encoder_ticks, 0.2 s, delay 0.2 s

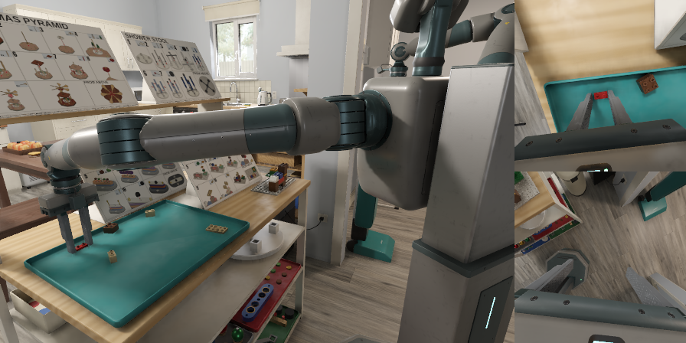R joints -15 130 21 118 126 -74 36, 460 -387 305, 0 0 -100, 0 -100 0, 128. L joints 81 83 -96 60 97 -77 11, 444 825 20, 0 0 -100, 58 -82 0, 38. Torso joints 674. Base. Camera -431 671 458, 87 -40 -30, -42 -91 -1
1876,3530,2288,3386,3479,1202,2452,128,2972,2992,958,2727,3147,1176,2176,38,674,0,0,2048

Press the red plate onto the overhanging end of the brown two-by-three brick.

1876,3530,2288,3386,3479,1202,2452,128,2972,2994,959,2734,3145,1176,2182,38,674,0,0,2048
